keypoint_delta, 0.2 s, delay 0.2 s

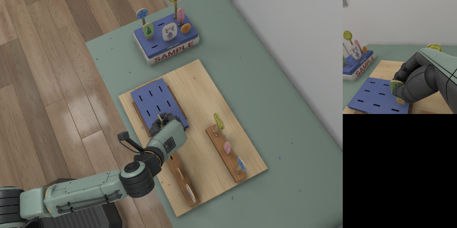R -70 909 337, -26 74 62, 91 -4 42, 0, tips 20 45 149, 31 64 150, 8 64 150, -13 50 71. Camera 1846, -4 93 37, 100 4 0

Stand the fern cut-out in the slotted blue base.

R471499592506499502497500499t501507498i499497499m500497499r500500500
